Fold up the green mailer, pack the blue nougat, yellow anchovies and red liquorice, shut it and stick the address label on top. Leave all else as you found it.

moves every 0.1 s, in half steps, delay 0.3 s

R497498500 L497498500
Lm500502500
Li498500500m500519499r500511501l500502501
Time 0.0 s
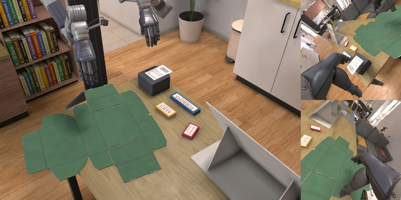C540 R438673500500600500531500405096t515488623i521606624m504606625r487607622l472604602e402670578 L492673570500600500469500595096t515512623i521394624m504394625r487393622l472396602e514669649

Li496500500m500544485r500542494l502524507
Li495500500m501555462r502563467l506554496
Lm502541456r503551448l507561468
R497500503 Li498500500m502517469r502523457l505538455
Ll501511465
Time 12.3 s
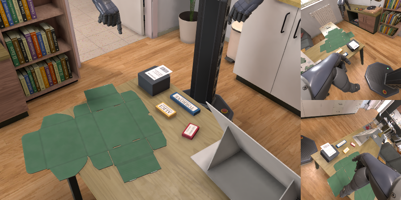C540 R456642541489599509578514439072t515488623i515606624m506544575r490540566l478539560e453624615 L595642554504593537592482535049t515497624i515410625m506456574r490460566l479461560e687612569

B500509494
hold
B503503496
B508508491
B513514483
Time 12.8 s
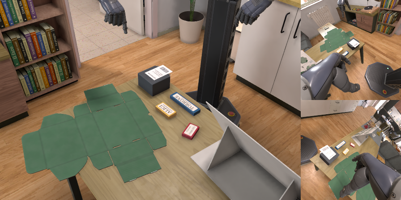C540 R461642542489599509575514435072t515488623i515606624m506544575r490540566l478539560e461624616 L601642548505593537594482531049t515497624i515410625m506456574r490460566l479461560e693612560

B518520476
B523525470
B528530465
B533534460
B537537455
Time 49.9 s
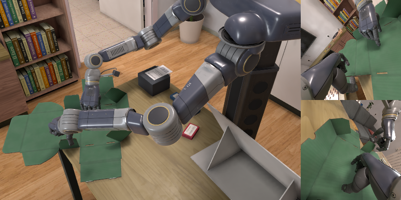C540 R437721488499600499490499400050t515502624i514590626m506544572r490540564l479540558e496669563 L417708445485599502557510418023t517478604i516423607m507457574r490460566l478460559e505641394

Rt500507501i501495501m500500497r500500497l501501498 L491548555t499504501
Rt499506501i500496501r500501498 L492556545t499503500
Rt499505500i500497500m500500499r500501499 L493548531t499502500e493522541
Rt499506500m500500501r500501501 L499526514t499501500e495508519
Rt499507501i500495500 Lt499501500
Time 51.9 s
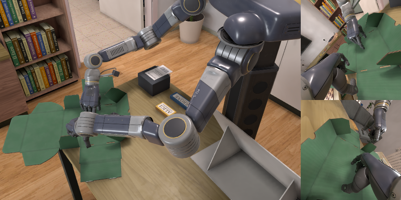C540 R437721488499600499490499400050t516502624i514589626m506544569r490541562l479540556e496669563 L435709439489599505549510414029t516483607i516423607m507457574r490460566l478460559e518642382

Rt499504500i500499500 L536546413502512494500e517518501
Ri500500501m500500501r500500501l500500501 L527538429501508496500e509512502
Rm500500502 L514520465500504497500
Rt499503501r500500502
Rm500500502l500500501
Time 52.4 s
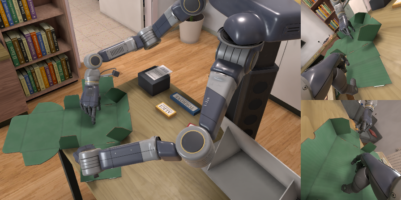C540 R437721488499600499490499400050t516501624i515590625m506544569r490541562l479539556e496669563 L446719414494599509540511409029t516483607i516423607m507457574r490460566l478460559e528648379

Rt499504501i500499500
Rt500506501i501497500m500500499 L497510503
Rm500500498r500500498l501500499 L496528505
Ri501498500l501501498 L496534507
Rt499505500i500499500 L496520515
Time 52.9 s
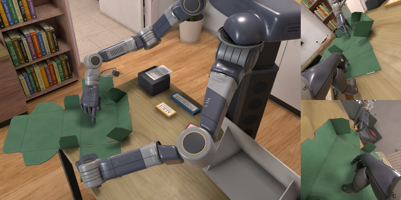C540 R437721488499600499490499400050t516502624i514589626m506544572r490541564l478539558e496669563 L448722410496599510538511408029t516483607i516423607m507457574r490460566l478460559e528649379

L496506517
Rt499504501i500500501m500500501r500500501l500500501 L497504526
L497504523
Rt500503501m500500502r500500502l500499502 L496504517t500499500
L497502516
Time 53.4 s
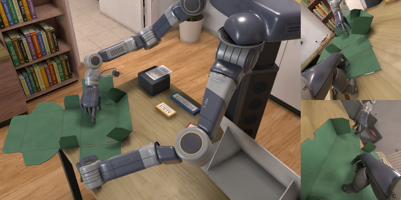C540 R437721488499600499490499400050t516501624i514590625m506544570r490541562l479540556e496669563 L447726412495599509538510408029t516483607i516423607m507457574r490460566l478460559e527651382

L497498516t500497499
Rt500505500i501500500 L497488516
L497474516t501496498e502486488
Rm500500499r500500499l500500499 L495458522t502495497e501478486
L495448532e501476486
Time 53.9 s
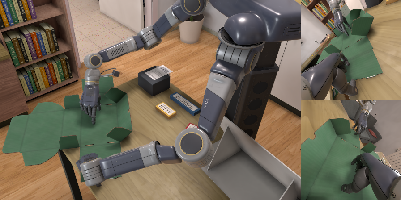C540 R437721488499600499490499400050t516501624i514589626m506544572r490541564l479539558e496669563 L447726413496600508538510408031t515486608i516423607m507457574r490460566l478460559e527651382

Rt499504501 L494446545t501494497e500478487
L493454556e494480492
Ri500501500m500500501r500500501l500500501 L491464565t501495497e488484498
L490478572e483492504
Rt500503500 L489496574e481500510
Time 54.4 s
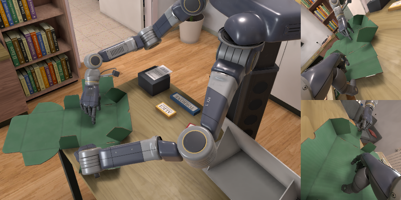C540 R437721488499600499490499400050t516501624i515589625m506544571r490541563l479539557e496669563 L447715416495600508539510408030t516485607i516423607m507457574r490460566l478460559e528645378

Rm500500501 L488514571t500501500e478508518
Rr500500501 L489526566e477514522
Rl501500501 L488528565t499503501e475514524
Rt499502501 L491524552t499503501
L496514527
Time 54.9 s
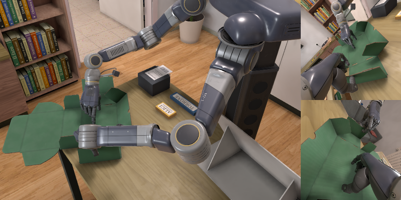C540 R437721488499600499490499400050t516502624i514591625m506544572r490541564l478539558e496669563 L444709433496600509538510408024t517479605i516423607m507457574r490460566l478460559e523642379

Lt500502500
hold
Lt500501500
hold
L500488497
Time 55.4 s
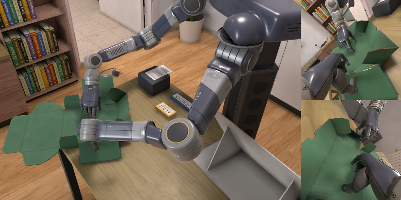C540 R437721488500600499490499400050t516502624i515590625m506544573r490541565l479539559e496669563 L443713443496599509538510408028t516483606i516423607m507457574r490460566l478460559e519645383

L504462485
L506440477
L509432474t501500500e516460471
L491440482497504500500e496458486
L456462503490510502500e458466517
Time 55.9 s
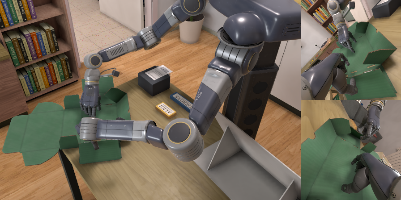C540 R437721488500600499490499400050t516501624i515590625m506544573r490541565l479539559e496669563 L443710441496599509538510408029t516483607i516423607m507457574r490460566l478460559e520643381

L427476520485514506500e428472544
L417480525484516507500e423472556
L417482525482516509500
L418482523482516509500
L435484519485514506500
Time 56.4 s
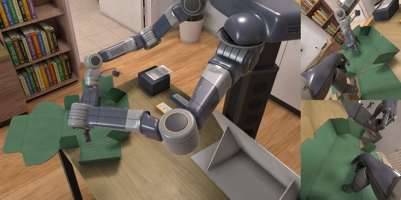C540 R437721488499600499490499400050t516501624i514590625m506544573r490541565l479539559e496669563 L436696439493600504532506406029t516483607i516423607m507457574r490460566l478460559e514634382

L467492512
hold
hold
hold
hold
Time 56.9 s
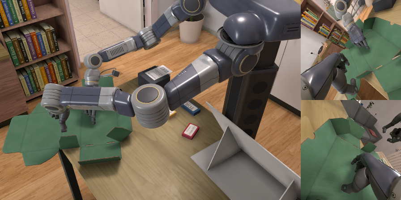C540 R437721488500600499490499400050t516502624i515590625m506544573r490541565l479539559e496669563 L419692444488599492520495402029t516483607i516423607m507457574r490460566l478460559e498629398

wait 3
Lt500500501i500499502m500500501
L499502502t501503507i500494509m499499510r500501504l501501501
Lt503512514i501484516m498492529r499501521l502505511
Lt499522515i502479514m498465546r497478548l500493536
Lt496523509i505480507m498446539r496444550l495462547
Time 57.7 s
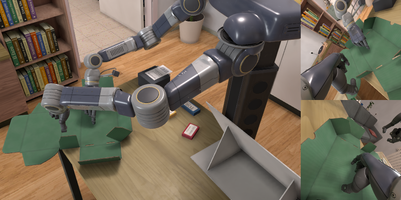C540 R437721488500600499490499400050t516502624i515590625m506544573r490541565l479539559e496669563 L419692444488599492520495402029t516484607i516422609m506457575r490460566l478460559e499629398

Lt497516502m500452520r498440531l491434530
Li503495500m500469504l493448509
Lt500503500m500486500r501480498l498473495
Ll500490495
hold
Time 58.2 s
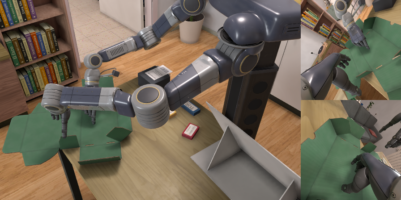C540 R437721488500600499490499400050t516502624i515590625m506544573r490541565l479539559e496669563 L419692444488599492520495402096t515510623i521395624m504404626r487407623l473413609e499629398

L500504500t500492502i500504501m500503500r500505500l500504502
L500512500t500488501i500512500m500511499r500513500l500510505
L499520502t500485501i500510500r500513500l500510505
L496522502t500489500i500507499m500511500r500512500l500510503
L497524500t500489499i500509499m500513500r500513500l501511501
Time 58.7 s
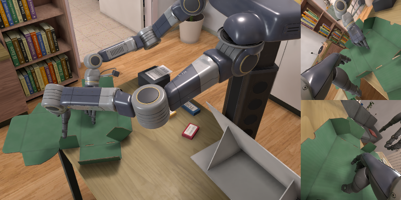C540 R437721488500600499490499400050t516502624i515590625m506544573r490541565l479539559e496669563 L419692444488599492520495402095t515508624i521400626m504396626r488398621l472401605e499629398

L499524502t500489500i500511500m500512500r500512500l500510500
L499524502t500488500i500511500m500512500r500512500l500507499e499504504
L500522500t500489500i500512500m500512500r500512500l500509499
L500522500t500490500i500512500m500512500r500512500l500511500
L499514502t500491500i500512500m500512500r500512500l500511500
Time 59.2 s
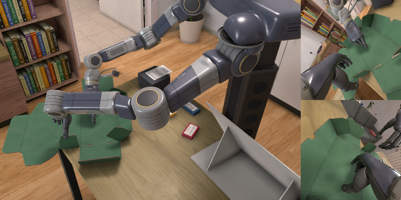C540 R437721488500600499490499400050t516502624i515590625m506544573r490541565l479539559e496669563 L419698444488599492520495402057t515488624i521417625m504416625r488419621l473420610e499632399

Lt500491500m500511500r500505500l500505500
Lt500495500i500506500m500505500r500504500l500503500
Lt500496500i500504500m500504500
Li500502500m500501500
Lt501490497i500506498m500504499
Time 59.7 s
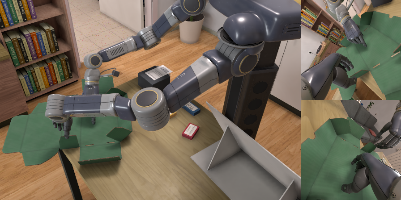C540 R437721488500600499490499400050t516502624i515590625m506544573r490541565l479539559e496669563 L419702444488599492520495402025t515474624i521433626m504434625r488434622l473433609e498633400

Lt500497499i500502499m500501499
L497500500t500500501i500499500m500500501
Lm500499501
Lt500502501
hold
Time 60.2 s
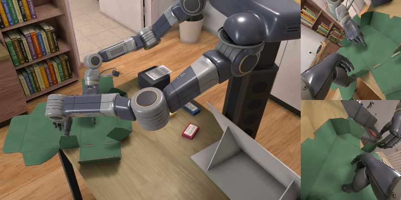C540 R437721488500600499490499400050t516502624i515590625m506544573r490541565l479539559e496669563 L419701444488599492520495402013t515467623i521439624m504438624r488436622l472434609e498633400

hold
L500514500t500497499m500501499r500503500l500503500
L500526500t501492498i500502499m500502499
L499530502t500498500i500499500m500501500
L497528503t500496499i500502500m500501500l500501500
L499528502t500493498i500504499m500502499
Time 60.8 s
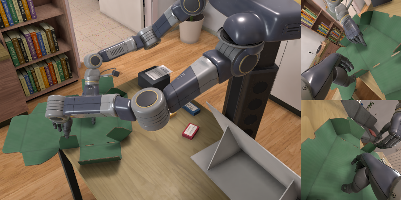C540 R437721488500600499490499400050t516502624i515590625m506544573r490541565l479539559e496669563 L419703444488599492520495402016t515468624i521437625m504437625r488437622l472435609e498634401

L499526502t501490497i500506499m500503499
L499518502t500504502i500501501m500501501
Lt500504502i500498501m500499501
Lt499508502i500499501m500499501
Lt499498500i500504500m500504500r500504500l500505500
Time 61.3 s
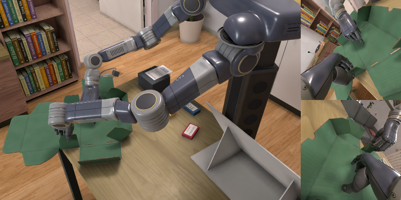C540 R437721488500600499490499400050t516502624i515590625m506544573r490541565l479539559e496669563 L419710444488599492520495402003t516458622i521441624m504440624r488439621l472437609e498638403

Lt500496500m500505500r500505500
Li500505500m500505500r500505500l500506500
Lt500496500i500505500m500505500r500505500l500506500
Lt500499500i500505500m500505500r500505500
Lt500498499i500501499m500501499r500506500l501504500
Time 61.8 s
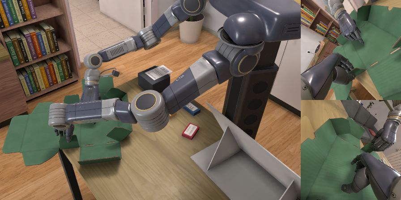C540 R437721488500600499490499400050t516502624i515590625m506544573r490541565l479539559e496669563 L419710444488599492520495402004t515462624i521443625m504443625r488443622l472441609e498638404

Lt501492497i500502499m500500499r500501500
Lt501486495i500503498m500501498r500502499
Lt501485495i499505498m500503499
Lt501487496l500501500
L499502502
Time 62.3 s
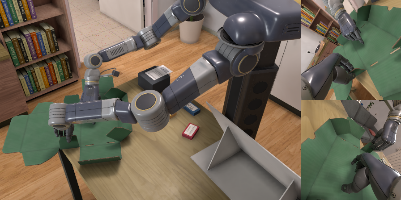C540 R437721488500600499490499400050t516502624i515590625m506544573r490541565l479539559e496669563 L419710444488599492520495402000t515462624i521447625m504446625r487446623l473448609e498638404

Li500505498m501503498
L502502501499500502500
L517494504498500506500
L536488506498502512500e537492440
L549488507497502513500
L555494509497502513500
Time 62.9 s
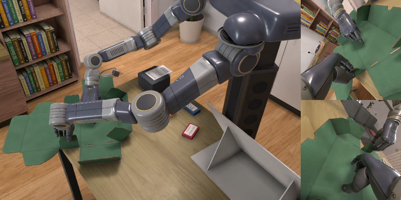C540 R437721488500600499490499400050t516501624i515590625m506544573r490541565l479539559e496669563 L419710444486599492520494402000t515461624i521447625m504446625r487446622l473449609e499638403

L557504513497504513500t505487495r501504499
L557512513497504513500e543502458
L555522512498504512500e535504467
L551532511498502512500e536508472
L545538508498502512500t507487496m500501500l500501499e532514480
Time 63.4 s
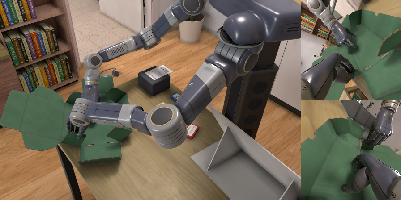C540 R437721488500600499490499400050t516501624i515590625m506544573r490541565l479539559e496669563 L431708446472595489518494402000t512461624i521447625m505446624r487447622l472449610e509637388

L536542506498502512500e526518488
L523538506
L512530505
L506520502
L503514500
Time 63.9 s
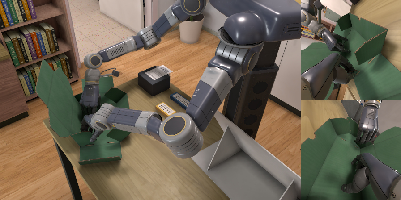C540 R437721488499600499490499400050t516502624i514590625m506544573r490541565l479539559e496669563 L441715448460591488517495402000t514461624i521447625m505446625r487447622l472448609e518639381

hold
hold
R505522504498502499500m500500501
R503504503
R508470506t500501500r500499501
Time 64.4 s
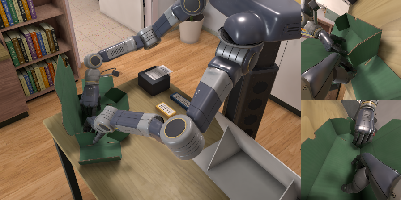C540 R437721488499600499490499400050t516502624i514590625m506544573r490541565l479539559e496669563 L442718448460591488517495402000t515460624i521446625m505446625r487448622l472449609e519641382

R511434512m500500501l500500501
R516410516
R518414520t500501499i500497496e494480529 Lt502489496i499507498r501503498
R529440531501496506500t501507493i501488482
R543464546502490510500t501512485i501489483
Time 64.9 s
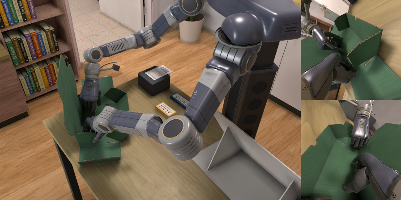C540 R439712489500600499489499401049t515503624i515590625m506544574r491540566l479539559e497669566 L442718448460591489517495402000t516460624i521446625m505446625r487448622l472449609e519641381

R550476552501488511500t501510484i501495489
R549482554500488513500t499502492i500499497
R551502555500486513500t499499499
R551522558503486513500t499503500i500496498m500500499r499501499l500500499
R552532556503486513500t500503497i500499499m501500500r499500500l500499500e585526516
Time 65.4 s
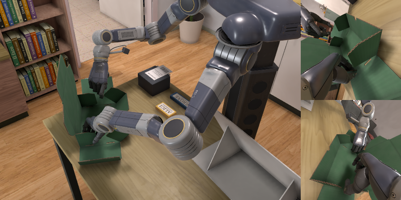C540 R448699500492600499496499400030t516516609i516578608m506544574r491540566l479539560e503669575 L442718448461591488517495402000t516460624i520446625m505446625r488448622l472449609e519641381

R547532549501488514500t500503499i500496499m500500499l500500499e583522509
R524534530501492508500t501500498i500501501m500500501r500500501l500500501e551516498
R498536509e511508493 Lt501489496i500507497r500502499l501500500
R474526497e477496499
R462512492
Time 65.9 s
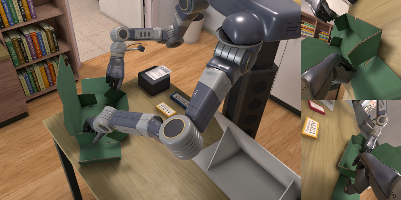C540 R460705515479598498508500400027t515517608i516575607m506544574r490540566l479539559e526676580 L442718448461591488517495402000t516460624i520446625m505446625r488448622l472449609e519641382

R458512494
R458516494 L501504498499500502500
R460522495 L503506497496502515500
R461526497m500501503 L505508497494502529500
R464530496m499501504 L504514498493502533500
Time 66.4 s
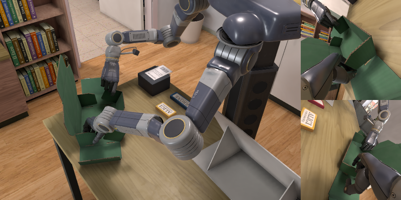C540 R452709514479598498509500400028t516517607i516576608m506543572r490540566l478539560e522676579 L442718448460591488517495402000t516460624i521446625m505446625r488448622l473448609e519641382

R468532495 L503518500496502530500
R483524496 L503520500497502529500
R496514499m500500504 L504518498496500527500
L503514500496500517500
L501510498
